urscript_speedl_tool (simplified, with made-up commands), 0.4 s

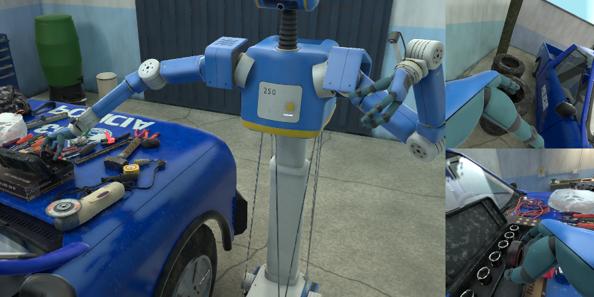R -710 778 1502, -29 68 -67, -91 0 40, 34, tips 14 12 124, 15 79 125, 6 45 63. L 329 366 951, -86 51 7, -3 -19 98, 96, tips 15 12 123, 21 -106 124, 4 -106 125. Base. Camera 924, 0 45 89, 100 1 0

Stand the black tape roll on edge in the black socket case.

right: speedl(in_tool([-0.022, -0.001, 0.023, 0.00, 0.00, 0.00]), a=5)
right: rq_move(203)
right: set_thumb([0.000, 0.000, 0.000])
right: set_index([0.000, 0.000, 0.000])
right: set_middle([0.000, 0.000, 0.000])
left: speedl(in_tool([0.000, 0.000, 0.000, 0.00, 0.00, 0.00]), a=5)
left: rq_move(0)
left: set_thumb([0.000, 0.000, 0.000])
left: set_index([0.000, 0.000, 0.000])
left: set_middle([0.000, 0.000, 0.000])
set_base([0.000, 0.000, 0.000])
